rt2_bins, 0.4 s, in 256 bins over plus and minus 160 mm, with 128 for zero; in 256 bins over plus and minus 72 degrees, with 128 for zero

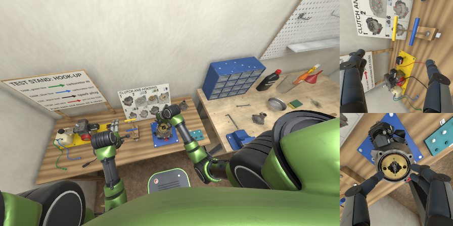R 469 -47 995, -3 -3 -100, -57 -82 4, 56, tips 0 -35 145, 12 38 147, -12 37 146. L 446 247 1077, 76 5 -64, -64 -4 -76, 126, tips 0 75 145, 12 -74 147, -12 -74 147. Base. Head -12 58. Camera 100 -14 1763, 52 -11 -85, -21 -98 0

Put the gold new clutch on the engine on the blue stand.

0 128 128 135 128 128 128 147 128 128 128 128 126 128 128 127 128 128 128 128 128 128 128 0 128 128 128 128 128 128 128 128 128 128 128 128 128 128
